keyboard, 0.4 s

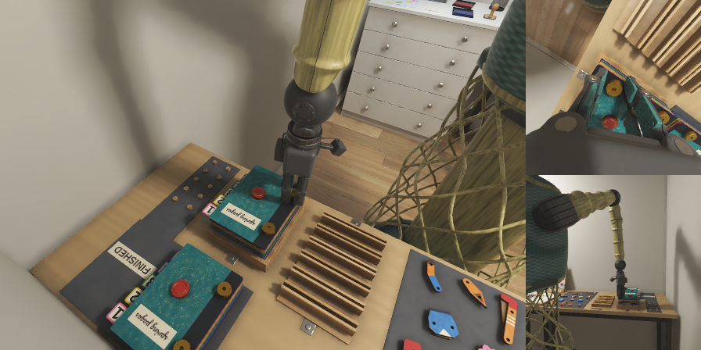R 83 478 409, -1 100 1, -22 1 -98, 31. Base. Camera 1375, 2 72 69, 100 -3 0

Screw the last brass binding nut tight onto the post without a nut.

> q20
